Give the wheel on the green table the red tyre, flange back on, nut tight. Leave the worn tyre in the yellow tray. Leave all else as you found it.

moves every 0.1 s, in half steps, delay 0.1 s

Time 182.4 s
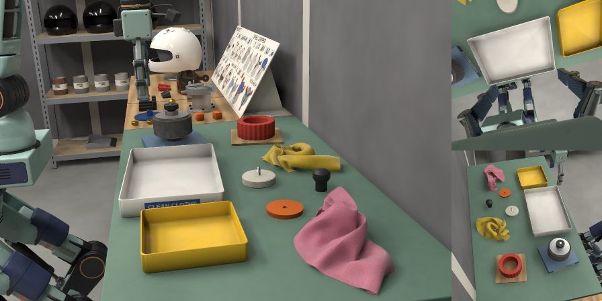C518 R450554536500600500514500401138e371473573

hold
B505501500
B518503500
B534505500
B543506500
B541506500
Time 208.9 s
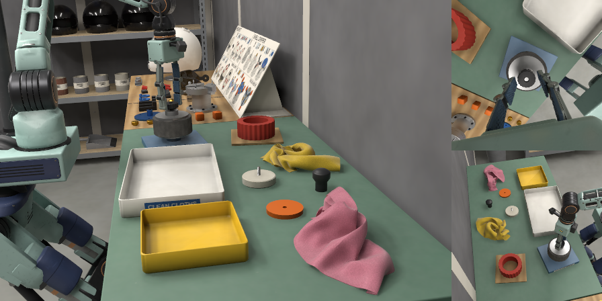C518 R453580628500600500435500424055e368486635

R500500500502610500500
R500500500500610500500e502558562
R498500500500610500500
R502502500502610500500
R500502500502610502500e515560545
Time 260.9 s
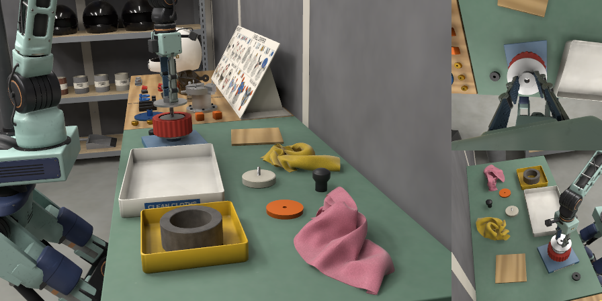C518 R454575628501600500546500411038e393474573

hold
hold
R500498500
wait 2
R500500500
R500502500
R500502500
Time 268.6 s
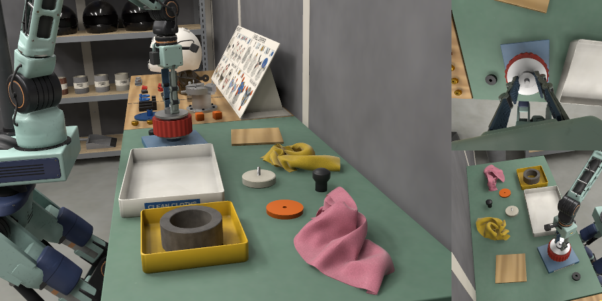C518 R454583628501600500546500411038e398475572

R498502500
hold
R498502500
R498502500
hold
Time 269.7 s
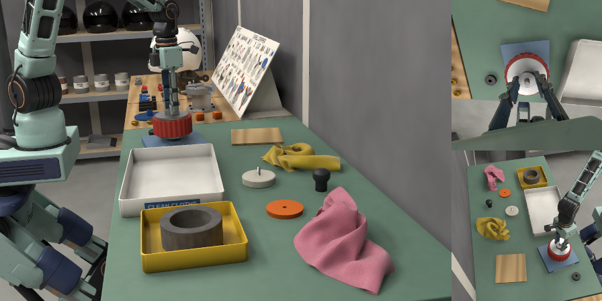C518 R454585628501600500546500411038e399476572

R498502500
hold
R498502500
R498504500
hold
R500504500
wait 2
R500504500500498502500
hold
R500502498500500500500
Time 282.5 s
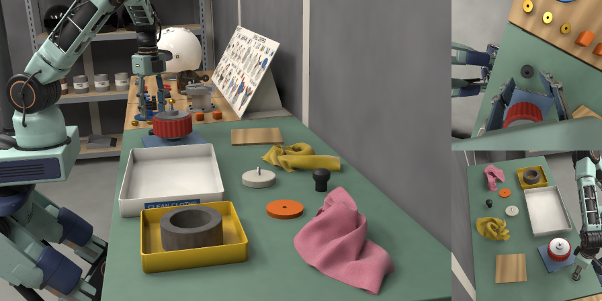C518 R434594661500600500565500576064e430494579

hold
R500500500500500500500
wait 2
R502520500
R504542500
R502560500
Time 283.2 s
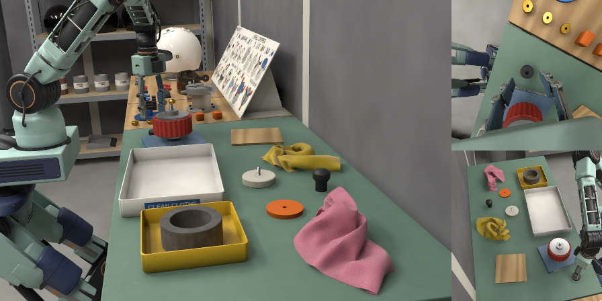C518 R435595661500600500565500576064e430494579

R502562500
R500552500
R500534500
R500516500
hold
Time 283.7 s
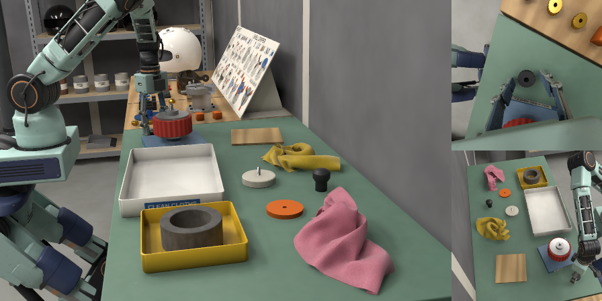C518 R435609661500600500565500576064e435498584

hold
hold
R500500500500500500460
R500500500500500500460
R500500500500500500460
R500500500500500500460
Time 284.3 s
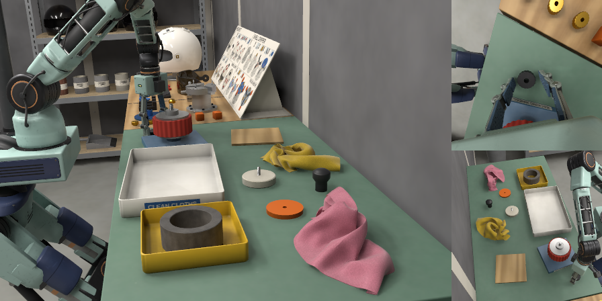C518 R435610661500600500565500576057e435499584

R500500500500500500460
R500500500500500500490
R500500500500500500490
R500500500500500500490
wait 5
R500478500e495496490
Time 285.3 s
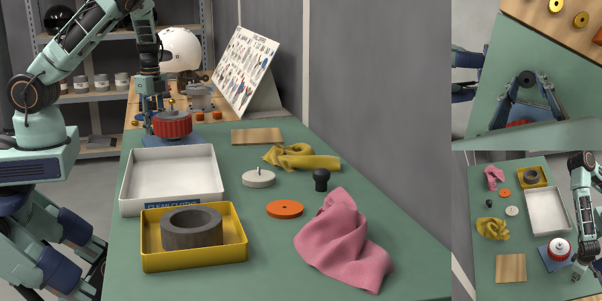C518 R435610661500600500565500576042e435499584

R500450500500498500500e487488481
R502416498500494500500e474476473
R506394496500494500500e466470468
R513382479498492500500e463470456
R522386461498492502500e465478444
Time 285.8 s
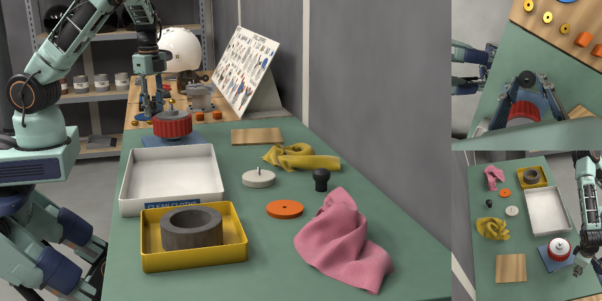C518 R436590660501600501562499578042e430494578

R538406434498492502500e470490428
R549432411498492500500e475502417
R549464411498494500500e484510425
R544488423498494502500e490514438
R537506438498494502500e495516452
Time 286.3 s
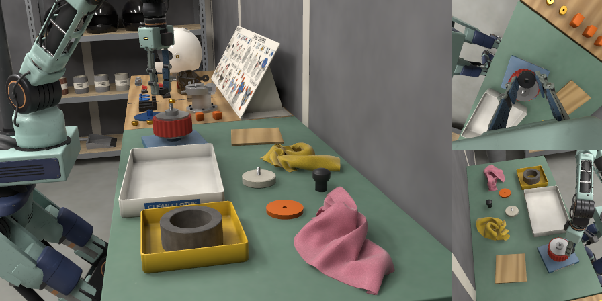C518 R447571640500600500557499582042e422492558

R529514448498496500500e496516460
R524514459
R516512469500498498500
R509508481
hold
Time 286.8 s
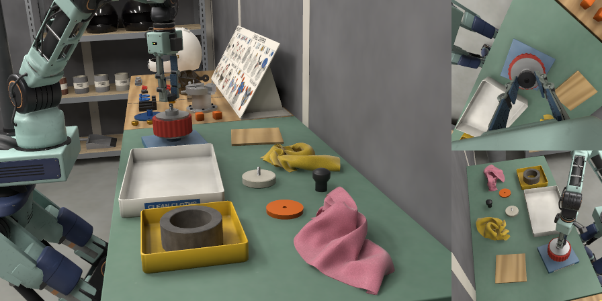C518 R453574629500600500554500584042e421496548

hold
hold
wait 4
R502502500
R502504498
R502506498
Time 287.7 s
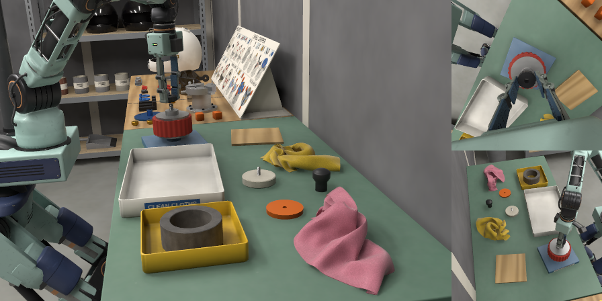C518 R453575628501600500554500584042e421496547

R500506500
R500506500
R500506500
R500508500
R500500500
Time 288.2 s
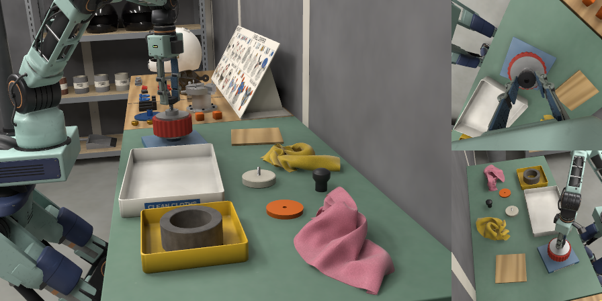C518 R454576628501600500554500584042e421496547

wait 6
R500502500
R500504500
hold
R500506500
hold
R500504500
hold
R502504498
R500504498
R498504498
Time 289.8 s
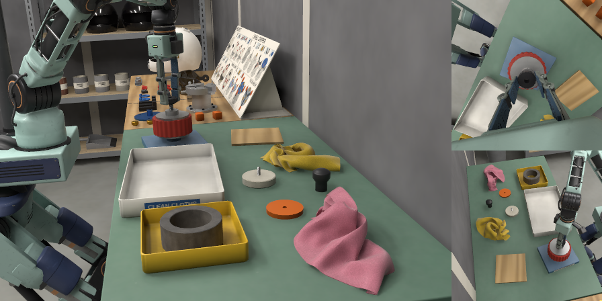C518 R454576628501600500554500584042e421496547

R498504500
hold
R498506502
R500504504
R500504502500500502500
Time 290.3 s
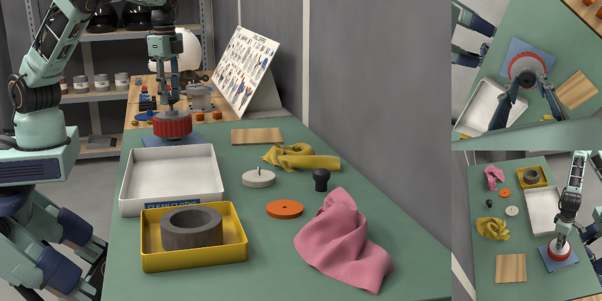C518 R453576628501600500554500584042e421496547

R502504502
R504504500
hold
R504504498
R504504496
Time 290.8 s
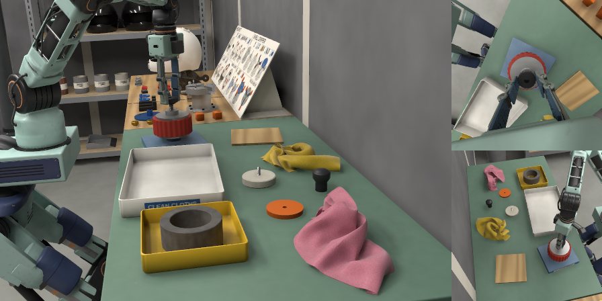C518 R454576629500600500554500584042e421496548

R502504494
R500502498
R500502502
R500504502
hold
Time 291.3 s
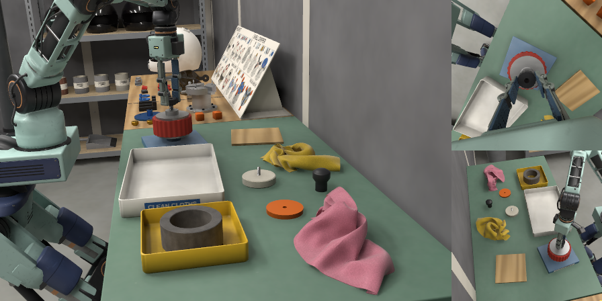C518 R454577628500600500554500584042e421497547

R500504500
R500504500
R500504500
R500504500
R500506500
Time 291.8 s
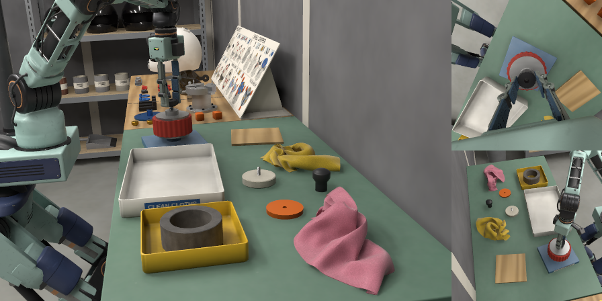C518 R454578628500600500554500584042e422497547

hold
R500504500
R500504500
R500504500
R500504500
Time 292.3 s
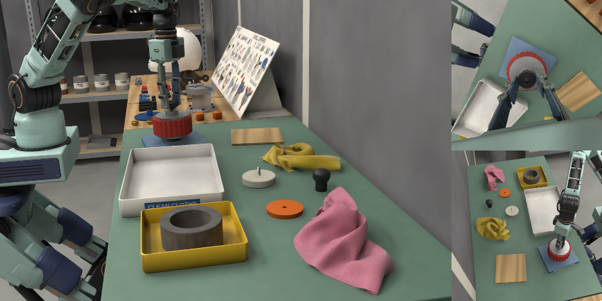C518 R454579628500600500554500584042e422497547

R500506500
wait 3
R500506500498500502500
R500504500
hold
R500500500500500500500
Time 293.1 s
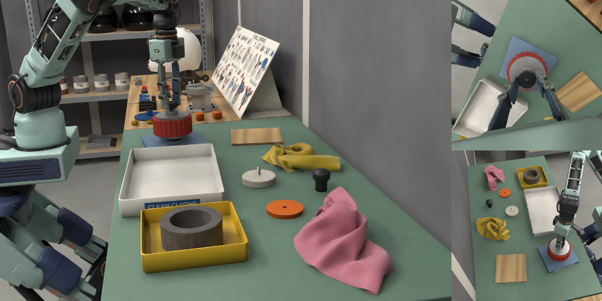C518 R454579628500600500554501584042e422497548

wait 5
Re481476513
Re458452528
Re446444539
Re446448545
Re447452547
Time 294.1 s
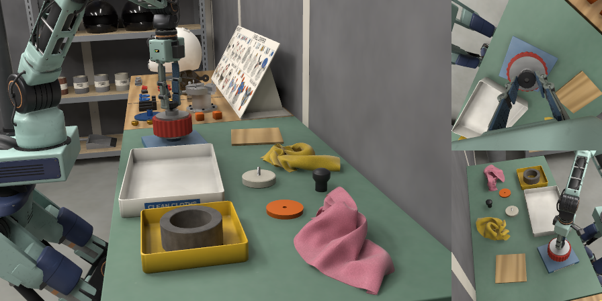C518 R454579628499600500554501584042e415489553

Re449456551
R502500500e451460553
Re453466555
Re455470555
R502500500498502498500e457476553
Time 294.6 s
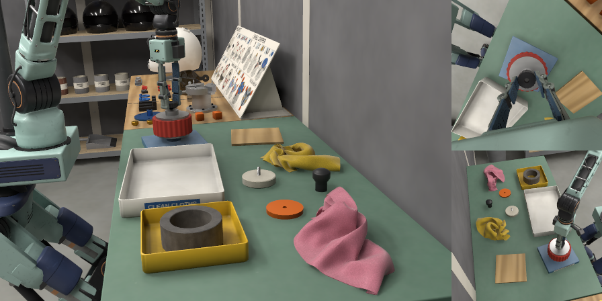C518 R454579628499600500554501584042e402478566

Re461480550
Re467484546
Re470488542
Re476490535
Re480492531
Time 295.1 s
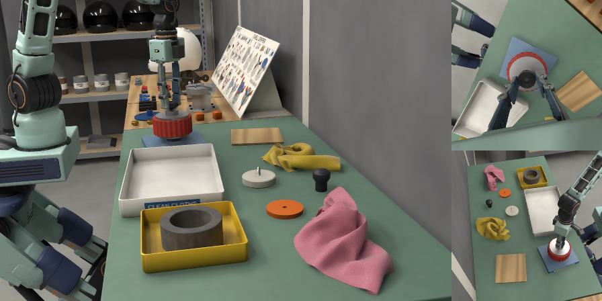C518 R454579628499600499554501584042e392473578

Re484494527
Re485496523
Re487498519
Re489498517
hold
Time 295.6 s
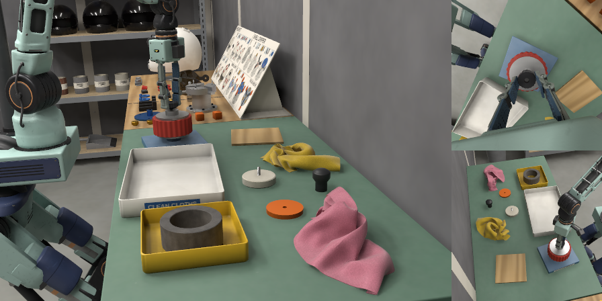C518 R454579628499600499554501584042e388472585

Re491498515
hold
Re493498512
hold
Re493500512
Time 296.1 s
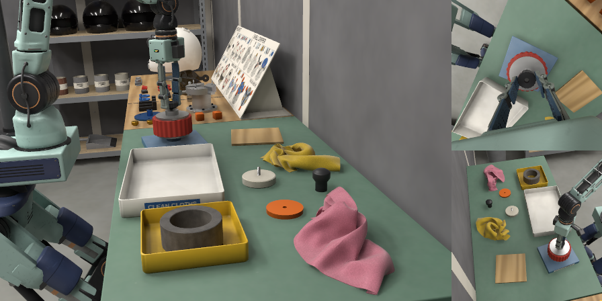C518 R454579628499600499554501584042e386471588

hold
R504500500e495500510
Re495498512
hold
R504500500500500498500e494500508
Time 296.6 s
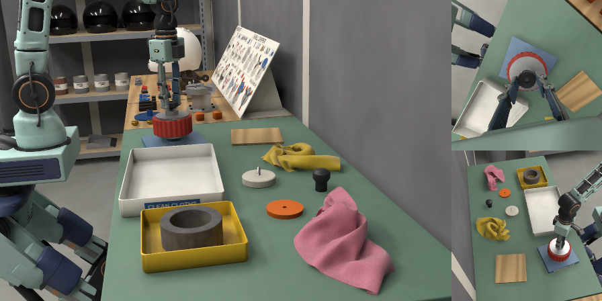C518 R454579628499600499554501584042e384471591

R504500500500504498500e495500510
R504500500500530498500e496500508
R504500500500562498500
R504500500498588498500
R502500498498606498500
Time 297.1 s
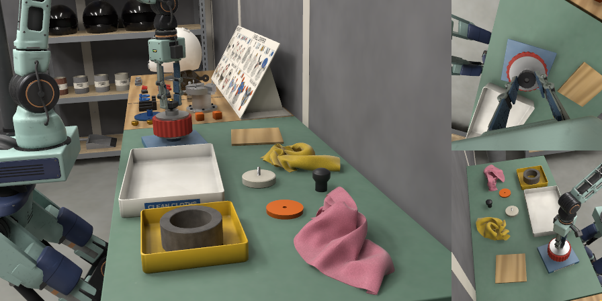C518 R454579628499600500571501570042e383471593

R502502498498612498500
R502502498498612498500
R502502498498614498500
R502502498498614498500
R502502498498614498500
